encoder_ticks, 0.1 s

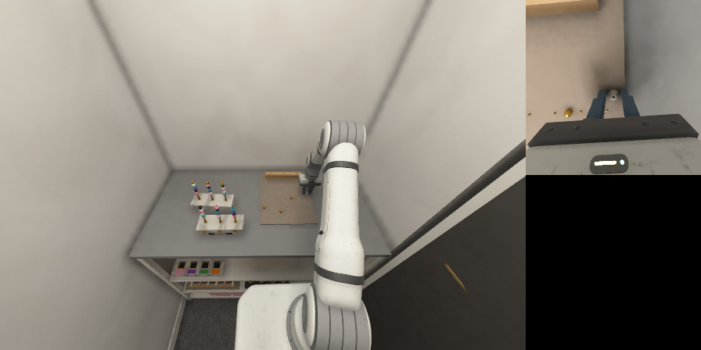R joints 11 52 91 0 37 -11, 644 -116 872, 1 0 -100, 0 -100 0, 27. Torso joints 581. Base. Camera 7 148 1617, 72 -2 -69, -3 -100 0
2176,2641,3079,2048,2467,1921,27,581,0,0,2048

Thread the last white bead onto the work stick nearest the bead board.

2176,2640,3080,2048,2467,1921,16,581,0,0,2048
